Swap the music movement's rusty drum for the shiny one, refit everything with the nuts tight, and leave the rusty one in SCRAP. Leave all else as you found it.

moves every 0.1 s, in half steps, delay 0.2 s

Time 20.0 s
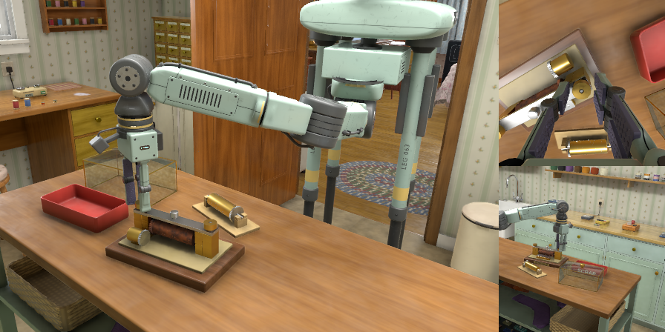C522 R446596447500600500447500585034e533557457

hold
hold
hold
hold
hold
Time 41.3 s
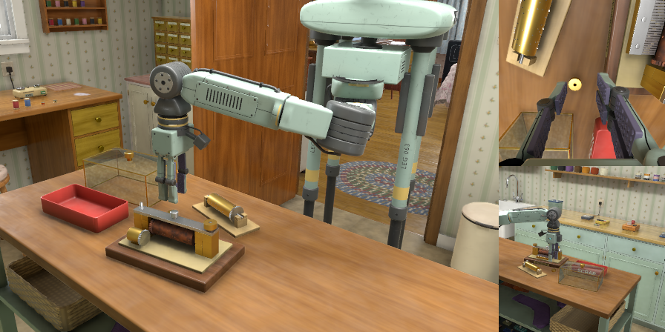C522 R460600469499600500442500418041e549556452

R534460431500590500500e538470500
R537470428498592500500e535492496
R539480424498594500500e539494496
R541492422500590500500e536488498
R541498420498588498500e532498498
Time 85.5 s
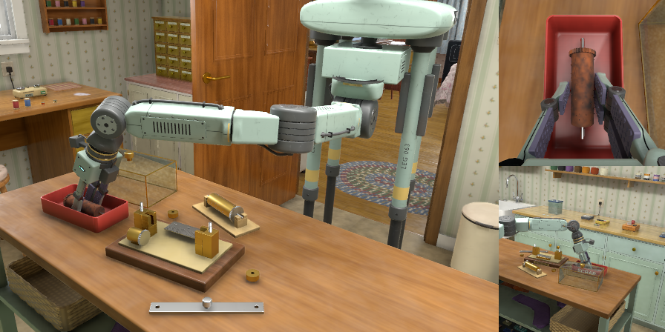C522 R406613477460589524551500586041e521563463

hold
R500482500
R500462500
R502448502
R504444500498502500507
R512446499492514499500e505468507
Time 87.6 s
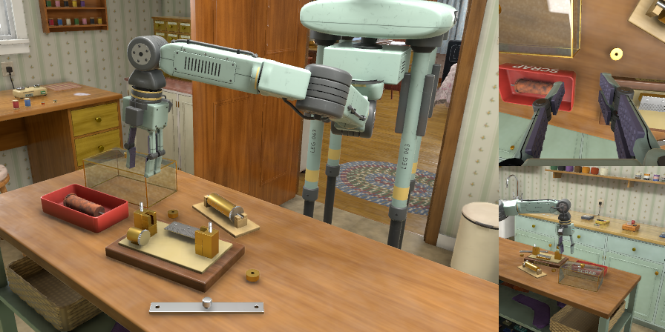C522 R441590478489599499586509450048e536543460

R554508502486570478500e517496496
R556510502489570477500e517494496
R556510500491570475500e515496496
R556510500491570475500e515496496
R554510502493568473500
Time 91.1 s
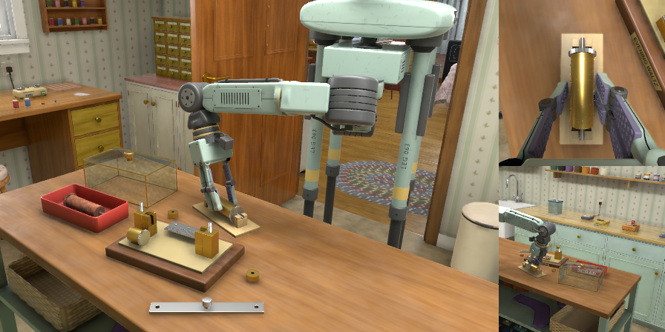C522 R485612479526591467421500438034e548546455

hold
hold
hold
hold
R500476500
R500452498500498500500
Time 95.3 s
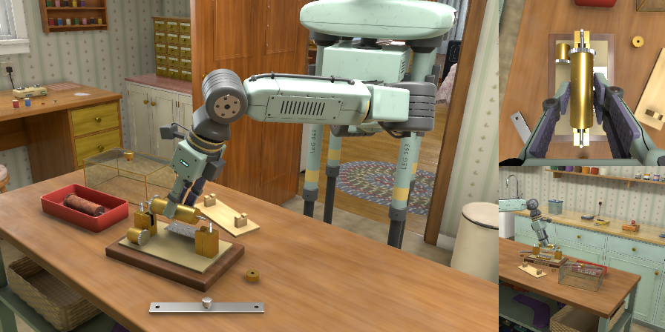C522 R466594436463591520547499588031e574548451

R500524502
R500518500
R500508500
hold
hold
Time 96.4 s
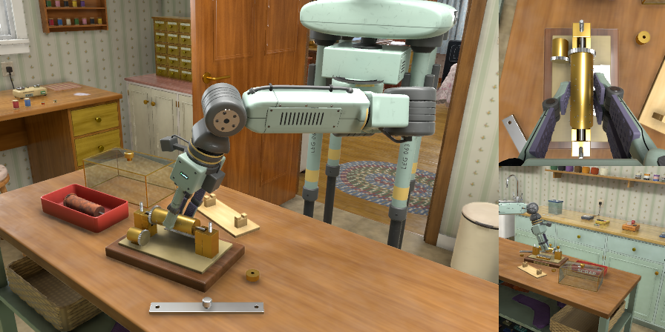C522 R465600437463591520547499588031e574550451

R500510500
R500510500
R500508500
R500510500
R500510500
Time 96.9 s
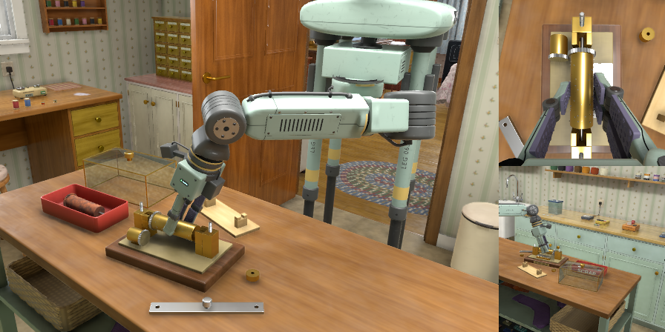C522 R465603436463591520547499588031e575551450

R500510500
R502508500
R502506500
hold
R500500500
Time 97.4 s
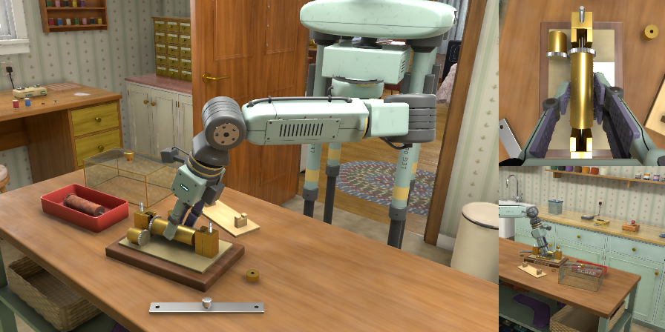C522 R465605437463591520547499588031e575553450

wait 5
R500500500500500500516
hold
hold
hold
hold
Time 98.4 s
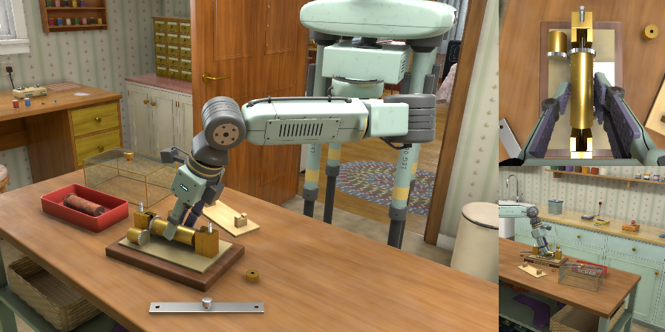C522 R465605437463591520547499588036e575553450

hold
R502492500
R502472500
R500450498
R500430496498504500500
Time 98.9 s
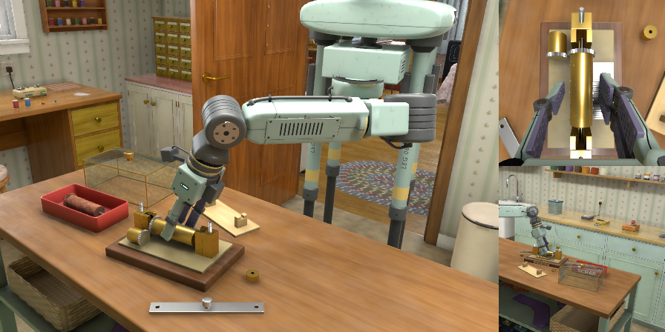C522 R466603437463591520547499588047e575552450

R508430485496514496483e479468510
R517444462493530489500e459472509
R525468442490544485500
R533494427484554482500
R535520422480560484500
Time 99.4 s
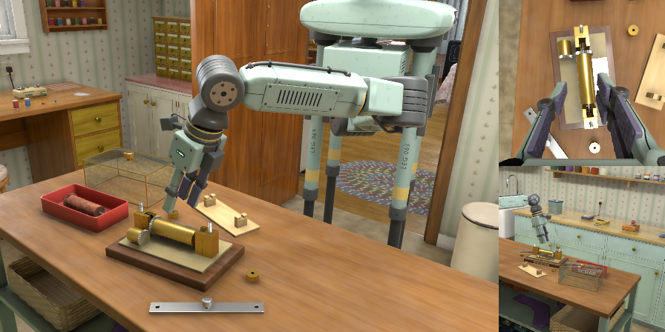C522 R469587429473594522564500577033e566545452

R536540418478562485500
R538554416478562485500
R535566420475560489500e476518497
R531566427477554491500
R527560437479546493500
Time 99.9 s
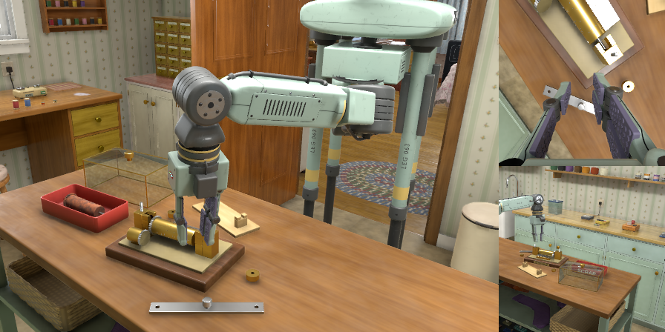C522 R478596410494599514593500536030e555550452

R519548454484534498500
R513538471490522499500
R506526487494512499500
R500512496
R500504498
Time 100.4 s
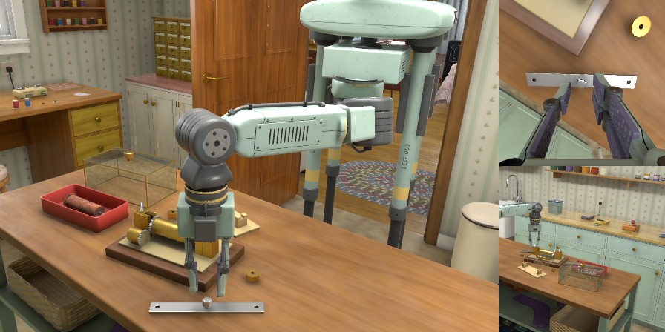C522 R483609397500600501600500504030e555555451

hold
hold
R500514500
R498528500
R498532500
R500526500
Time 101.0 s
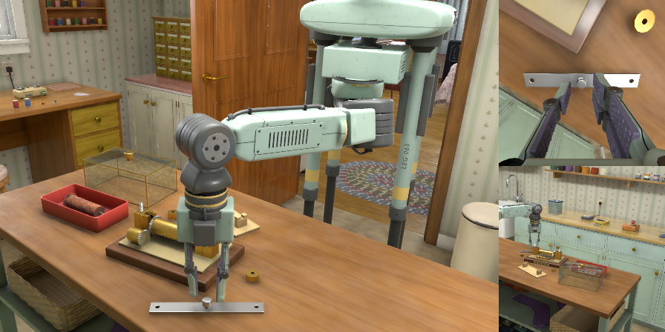C522 R483611397500600500600500503030e556556450

R502514500
hold
hold
R500500500500500500479
hold
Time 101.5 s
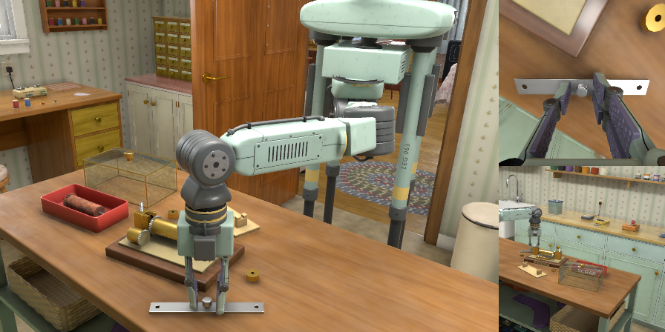C522 R483616397500600500600500503030e556559450

hold
hold
hold
hold
hold
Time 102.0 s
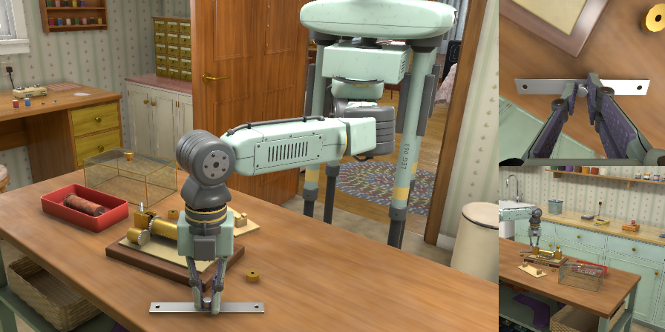C522 R483616397500600500600500503015e556559450

hold
R500480500e498484504
R498460502e497474508
R492432513500506500500e495466509
R487420529500510500500e495462509
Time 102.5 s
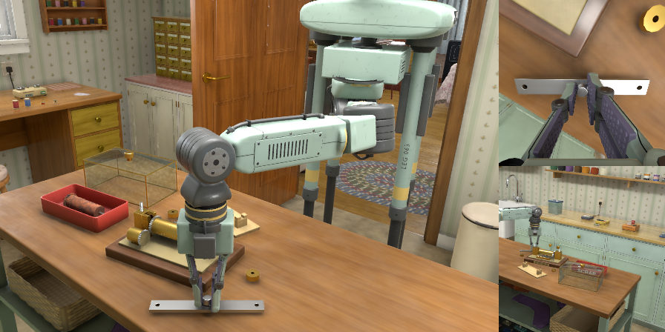C522 R483614397500600500600500503014e556558450

R479420544500516500500e495460511
R473430559500522500500e497462512
R468440571500526500500e497464512
R465448576500528500500
R463462580502528500500
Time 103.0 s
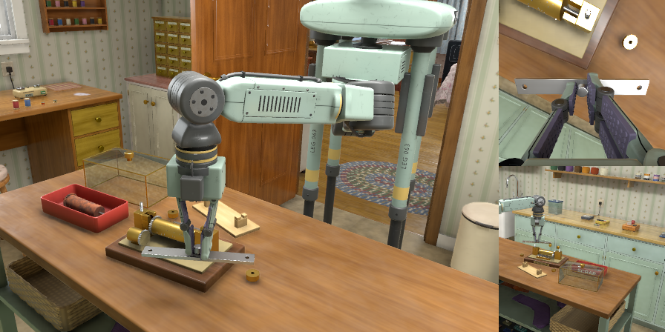C522 R477593410500600500599500486014e555546453

R460472582502530500500
R465482578500528500500e487486507
R468490571500526500500e489488507
R473500557502522500500e487494505
R479508544502516500500
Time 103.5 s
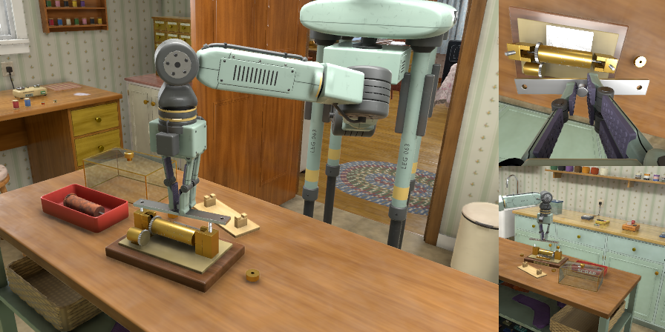C522 R468587429500600499593500463014e553542455

R489516525500508500500
R495518511500504500500
R498512504
hold
hold
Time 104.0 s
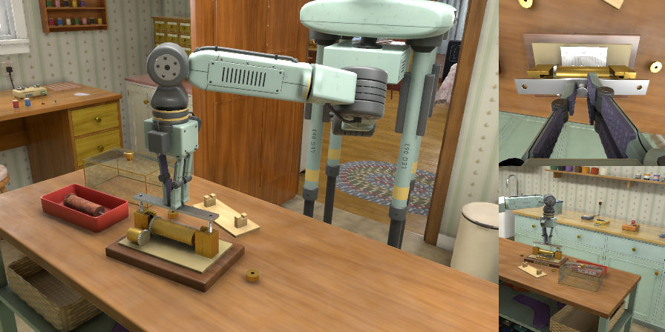C522 R464590437500600500589500454014e552543455

hold
R502502498
R502506500
R500508500
R500508500
R500510500
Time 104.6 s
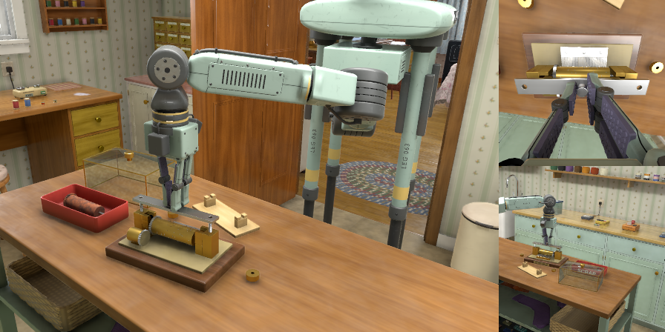C522 R464591437500600500589500454014e552543455

R500510500
R500510500
R500508500
R500508500
R500508500
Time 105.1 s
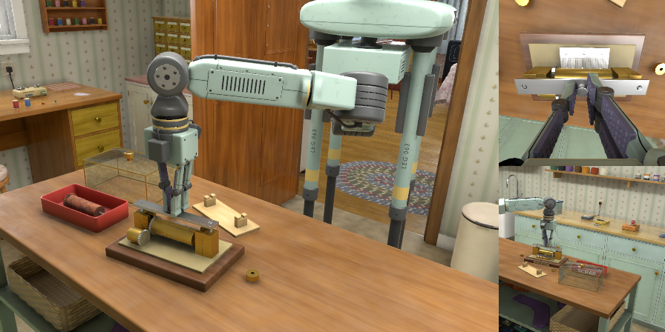C522 R464594437500600500589500454014e552545454

R500510500
R500510500
R500506500
hold
hold
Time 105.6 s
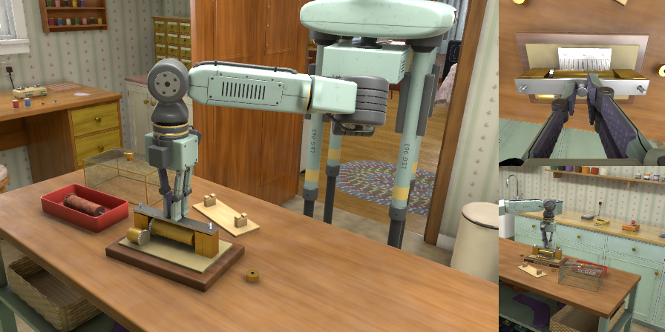C522 R464597437500600500589500454014e552546454

R500502500500500500516
hold
hold
hold
hold
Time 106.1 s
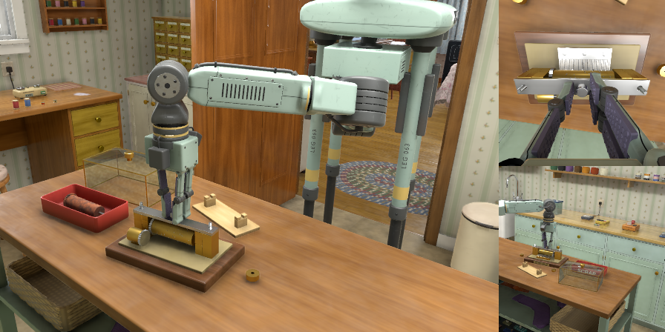C522 R464597437500600500589500454030e552546453

hold
R502490500
R502472500500498500500e499484506
R506460497500492500509e503476508
R519460490500484500500e513476506
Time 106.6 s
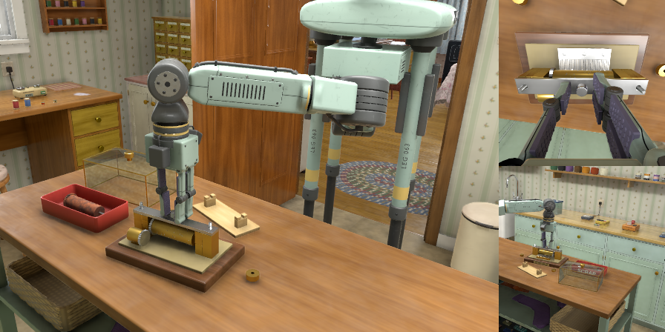C522 R464596437500600500589500454031e552546454

R539472480500478500500e532484500
R558486468500476500500e553488496
R575498460500474500500e565494493
R588502456502470500500e577496495
R590502456502470500500e577496499
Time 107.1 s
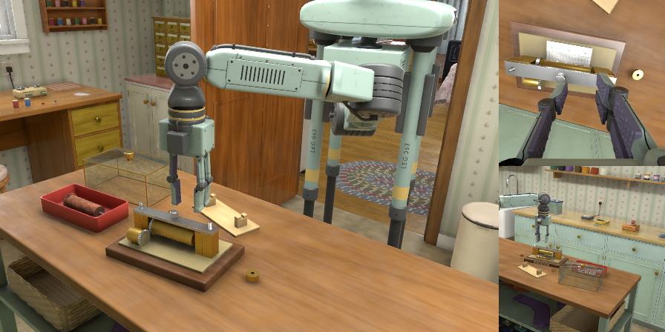C522 R474588432500600500595500470040e559541454

R588500454500470500500e570494502
R577508459500470500500e562500503
R568522466500470498500e554504504
R549544475500472498500e538512500
R528566485500472498500e527522495
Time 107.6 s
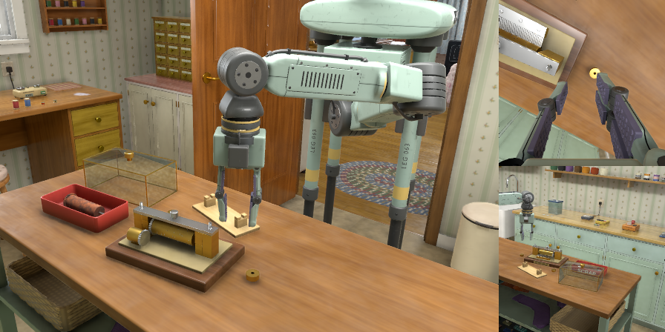C522 R496590421499600500600501498040e579540454

R511574493500474500500e515528492
R504574498500476500500e509528491
R500560500500480500500e505520495
R500540500500488500500
R500526500500492500500
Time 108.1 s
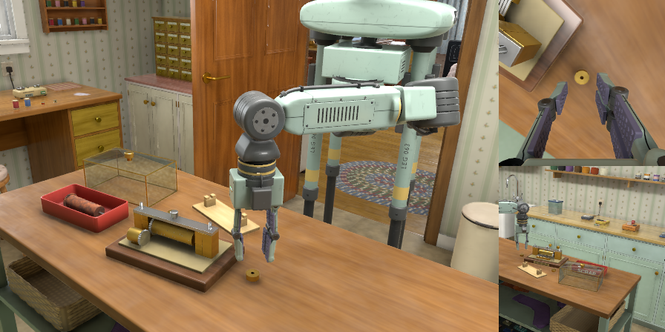C522 R502607418500600500598500522040e586546453

hold
hold
hold
hold
R498514500
R498526502
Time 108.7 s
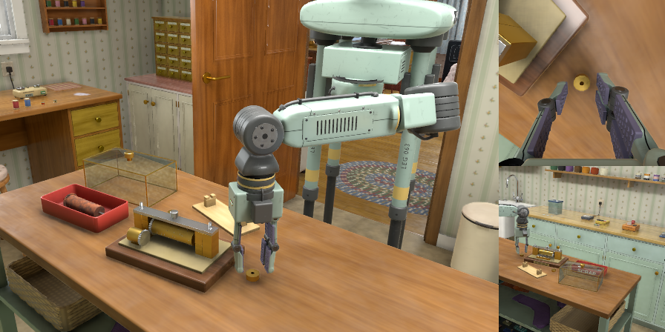C522 R502612418500600500596500527040e586548452

R500528502
R502522502
R502512500
hold
hold
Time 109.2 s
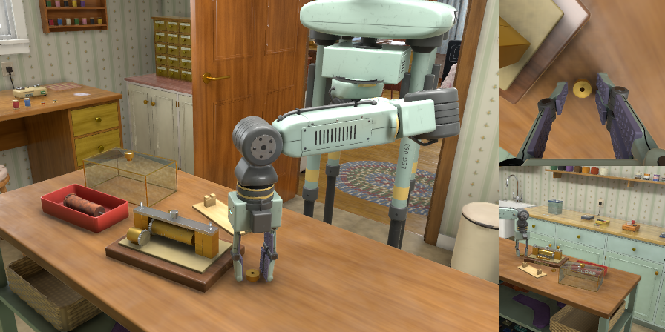C522 R502617418500600500596500527040e586551452

R498500500500500500476
hold
R500500500
hold
hold
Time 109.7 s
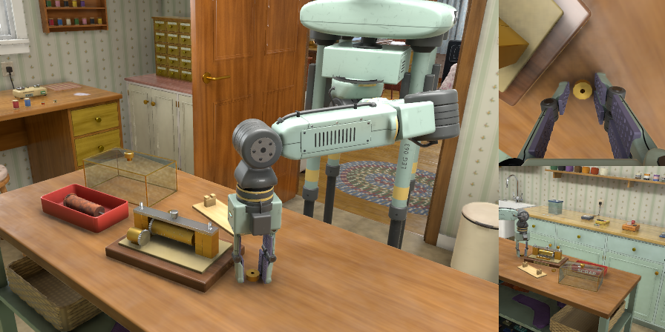C522 R502618418500600500596500527027e586551452

hold
hold
hold
hold
hold
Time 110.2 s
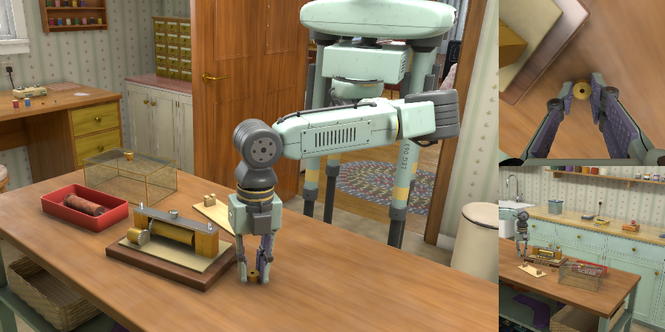C522 R502618418500600500596500527023e586551452

R500480500500494500500
R500456500500486500500
R500430500500476500500e497460512
R500412500500470500500e495464511
R496410502500470500500e491478507
R489420505500470500500
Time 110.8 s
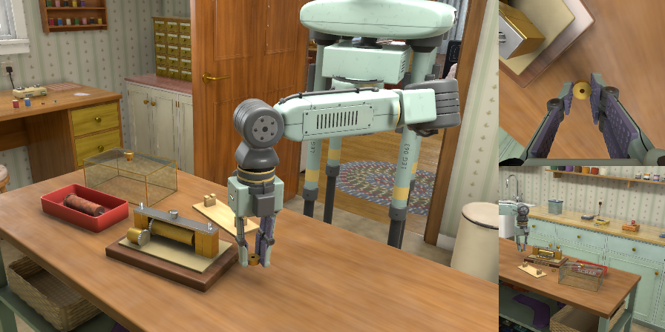C522 R502604418500600500591500542023e585545453

R472434513500468500500
R453452523500468500500
R438474527500470498500
R434490531500472500500e443510491
R440504527500476500500
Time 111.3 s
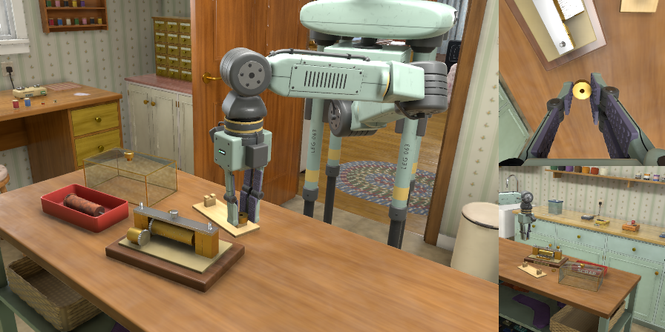C522 R494588422500600500577500564023e580540455

R453510523500478500500
R472516513500484500500
R487520507500490502500
R496516502500494502500
hold
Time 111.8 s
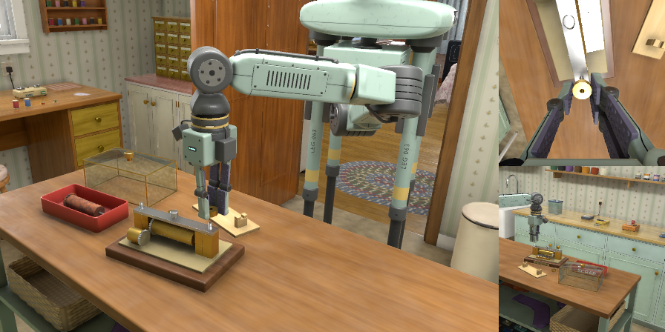C522 R482590427500600500563500578023e568541453

hold
hold
R500500500500492500500
R500504500500478500500
R500508500500466500500
R500508500500464500500
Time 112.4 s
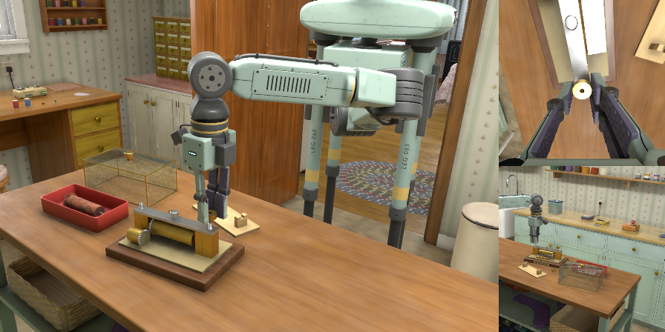C522 R482592427500600500557500582023e568542453

R500510500500464500500e500492502
R500510500500462500500e500492502
R500512500500470500500e498498500
R500512500e500502500
R500508500
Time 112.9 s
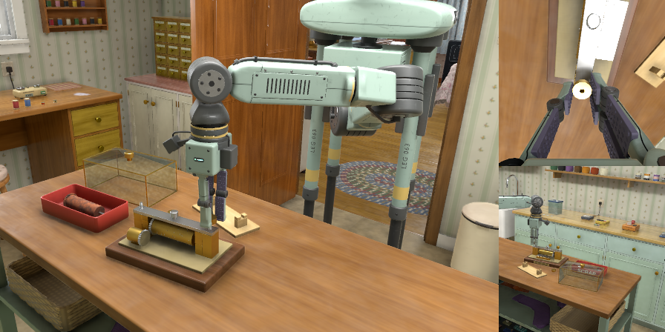C522 R482594427500600500530500595023e568541453

hold
hold
R500500500500546500500
R500500500500592500500e501518492
R500500500500612500500
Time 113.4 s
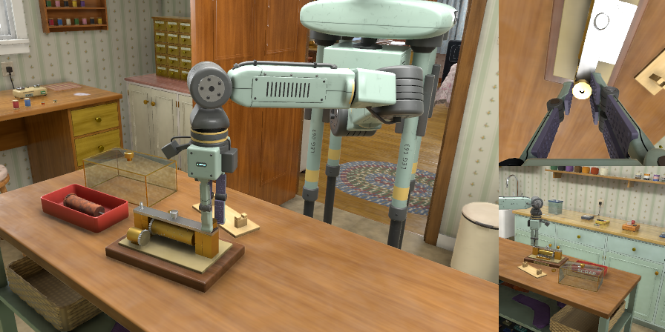C522 R482596427500600500524500597023e568542453

R500500500500610500500e499522492
R500500500500612500500
R500500500500610500500e500514496
R500500500500610500500
R500500500500612500500
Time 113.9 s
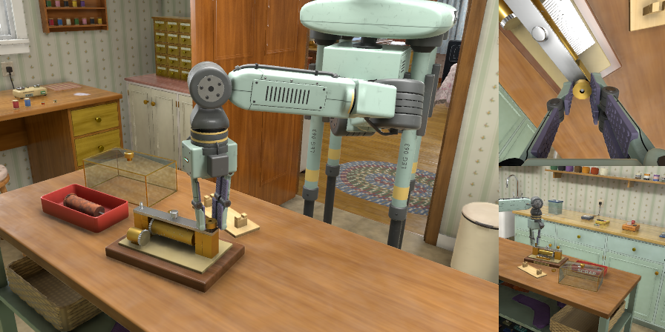C522 R482596427500600500596500527023e568548451

R500500500500612500500e498514496
R500500500500612500500
R500500500500610500500
R500500500500614500500e495516495
R500500500500612500500
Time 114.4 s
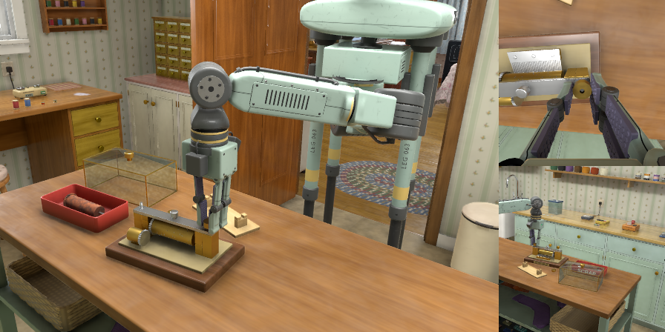C522 R482596428500600500572500431023e568553450

R500500500500614500500e496510498
R500500500500612500500
R500500500498614500500e500500500
R498500500498614500500e504482504
R498500498500610500500e500490502
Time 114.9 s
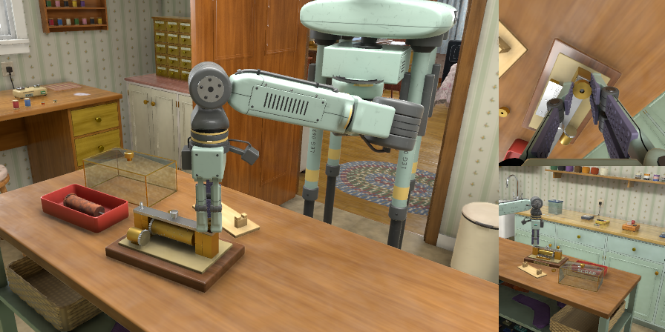C522 R482596428500600500476500403023e567556449

R498500498500610500500e500504500
R498500500500610500500
R498500500500610500500e496512498
R498500500500614502500e506486503
R498500500500612502500e504484502
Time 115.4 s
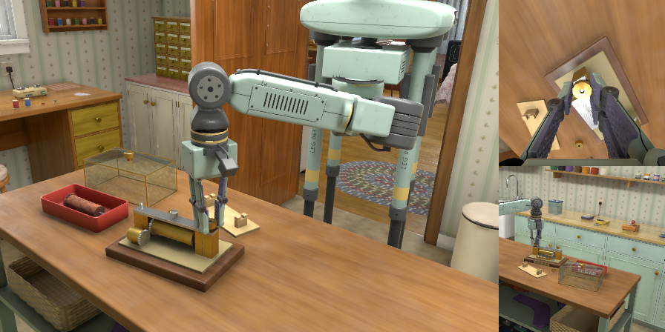C522 R482596428500600500408500460023e567555449

R498500500500612500500
R498500500500614500500e498512498
R498500500500606500511
R498500500500568500500
R500502500500524500500
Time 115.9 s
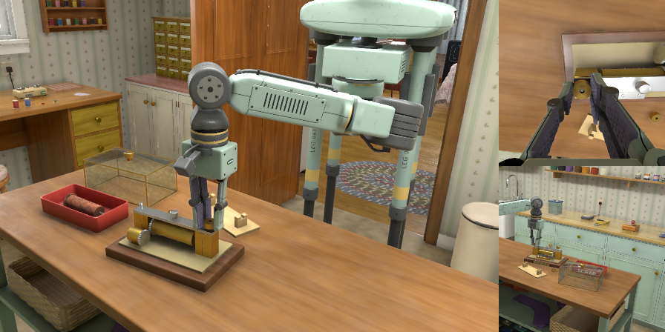C522 R482596427500600500426500567023e567556449

hold
R500500500500492502500
R500500500500454500500e502490502
R500500500500412500500
R500498500500392500500e505482505
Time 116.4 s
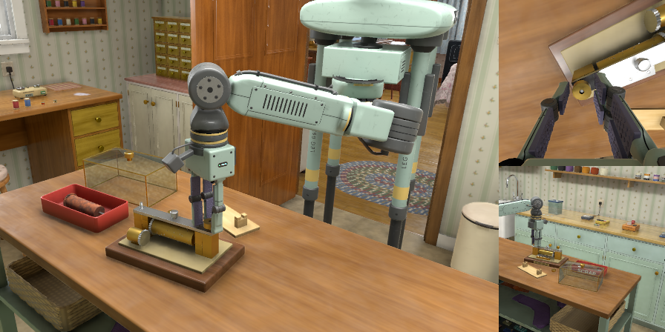C522 R482596427500600500439500579034e567557449

R500498500500386500500
R500500500500390500500e504484504
R500502500500390500500
R502500500500386500500e505482505
R500498500500386500500
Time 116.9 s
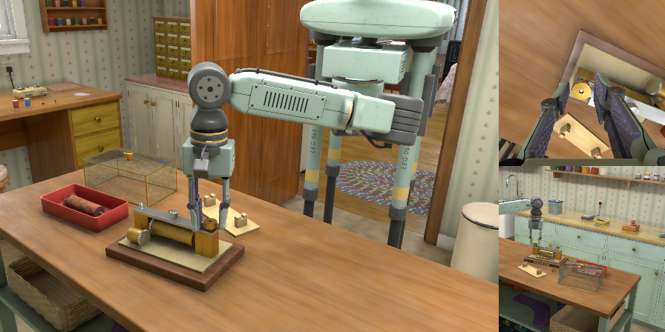C522 R482596427500600500400500499034e568553450

R500498500500388500500e502484504
R500500500500388500500
R500500500500388500500e503480506
R500500500500388502500
R500500500500388500500e501478508
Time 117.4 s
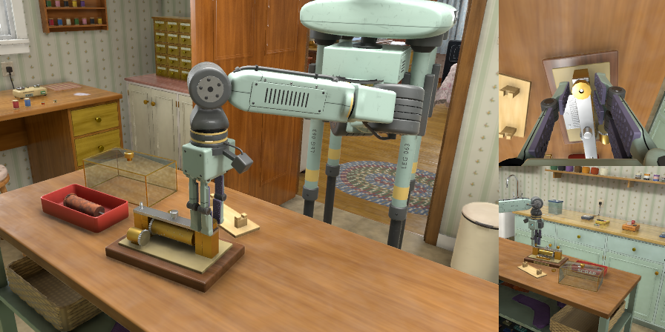C522 R482596427500600500460500408034e568548451

R500500500500388500500
R500500500500390500500e499478508
R500500500500388502500e502492502
R500500500500388500500
R500500500502388500500
